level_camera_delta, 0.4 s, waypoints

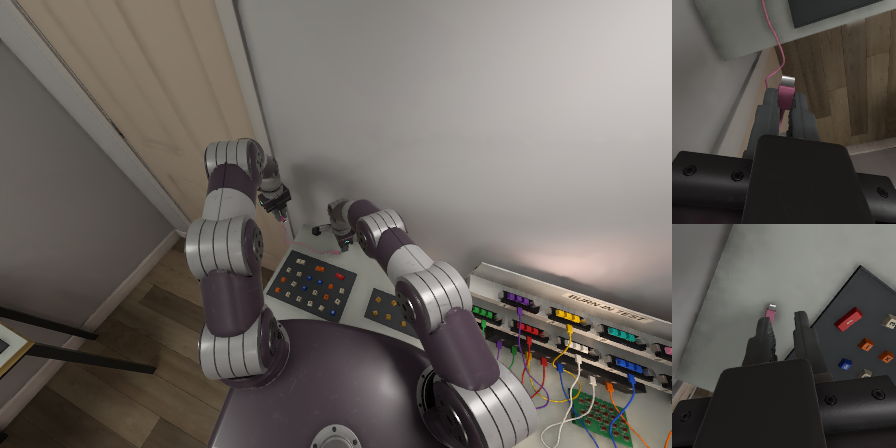R 28 821 490, 7 100 2, 34 0 -94, 21. L -202 715 554, 2 100 -1, -76 1 -65, 14. Base. Camera 907, 0 81 59, 100 0 0

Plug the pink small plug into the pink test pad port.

R520500497500503500500 L521500503500503500486 B501504511
